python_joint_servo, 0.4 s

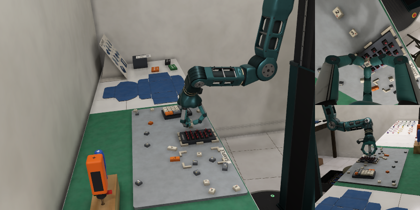R joints 1 4 94 -39 -89 -105, 417 -77 62, 0 -1 -100, -19 98 -1, 17, tips 0 -18 136, 14 8 136, -14 8 137. Torso joints 791. Base. Camera 787 1029 663, -19 -90 -39, -96 25 -9
arm.servo_j([0.019, 0.078, 1.646, -0.687, -1.560, -1.830])
arm.gripper.move(0.017)
arm.move_thumb(0.000, -0.018, 0.136)
arm.move_index(0.014, 0.008, 0.136)
arm.move_middle(-0.014, 0.008, 0.137)
torso.move(0.791)
base.move(0.000, 0.000, 0.000)

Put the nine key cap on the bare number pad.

arm.servo_j([-0.034, 0.012, 1.712, -0.657, -1.493, -1.912])
arm.gripper.move(0.002)
arm.move_thumb(0.000, -0.014, 0.134)
arm.move_index(0.008, 0.004, 0.132)
arm.move_middle(-0.007, 0.004, 0.132)
